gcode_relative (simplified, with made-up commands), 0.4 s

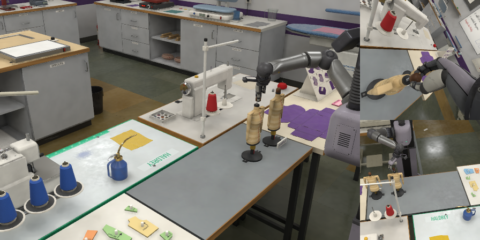R 530 -125 1091, 0 0 -100, 50 -87 0, 18, tips 13 24 104, 20 55 106, 4 54 105, -8 36 47. Base. Camera -314 1421 1795, 59 -68 -43, -75 -66 0

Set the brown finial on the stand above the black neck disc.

G91 G1 X0.6 Y1.1 Z-2.2 A0.0 B0.0 C0.0 S3.2
